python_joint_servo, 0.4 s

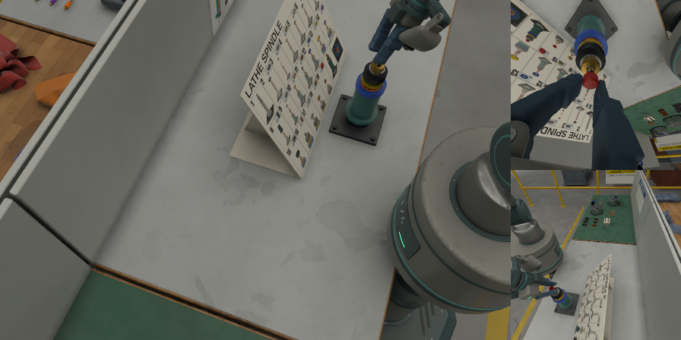R joints 78 28 125 35 41 -117, 205 -377 286, 34 20 -92, -19 97 14, 23. Torso joints 344. Base. Camera 488 360 1116, 0 -46 -89, -100 -2 1
arm.servo_j([1.364, 0.490, 2.173, 0.616, 0.712, -2.051])
arm.gripper.move(0.023)
torso.move(0.344)
base.move(0.000, 0.000, 0.000)

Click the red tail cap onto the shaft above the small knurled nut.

arm.servo_j([1.388, 0.505, 2.169, 0.662, 0.737, -2.115])
arm.gripper.move(0.015)
